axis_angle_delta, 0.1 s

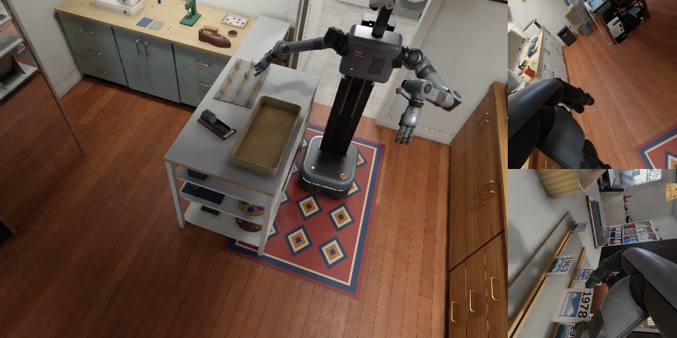R 23 -650 106, 1 -64 -77, 99 -12 11, 29, tips 17 14 124, 26 77 125, 6 44 70, -13 40 63. L 570 208 380, 0 0 -100, -100 0 0, 96, tips 17 13 122, 29 -106 123, 6 -107 125, -18 -107 121. Base. Camera 1910 -186 1583, -59 -13 -79, -29 96 6

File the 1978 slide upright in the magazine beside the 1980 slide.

right position: 3.3 -2.1 2.3; rotation: -0.05 0.31 -0.95 1.6; gripper: 1.4; thumb: 0.1 0.3 0.0; index: 0.0 -0.2 0.0; middle: 0.0 0.0 0.0; ring: 0.0 0.0 0.1
left position: 0.1 -0.1 0.0; rotation: 0.23 0.97 0.00 0.1
base: 0.0 0.0 0.0
